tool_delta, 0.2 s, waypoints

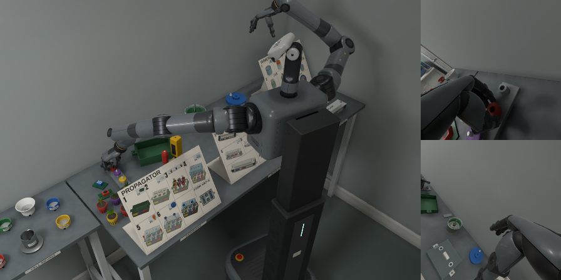R 249 796 1801, 0 100 0, -84 0 54, 96, tips 17 -13 122, 29 106 123, 6 107 125, -18 107 121. L -517 1333 1407, -1 100 0, 99 1 17, 26, tips 17 -24 124, 25 -67 125, 6 -66 125, -13 -40 67. Base. Camera 1366, -1 64 77, 100 1 0

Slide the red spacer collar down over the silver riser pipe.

R500500500 L500500500500500500484t501491498i500504499m500502499r500500497 B500500500
